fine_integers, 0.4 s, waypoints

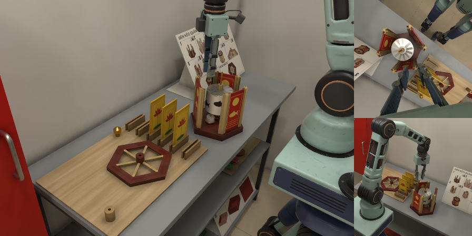R 442 -82 1075, -1 0 -100, -78 62 0, 30. Base. Camera -48 745 1501, 50 -67 -55, -79 -61 4
44155,-8180,107453,13660,-28194,-1,2999,0,0,0

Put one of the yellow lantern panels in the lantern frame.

43990,1130,106055,20388,-23887,-166,2999,-19,-12,0
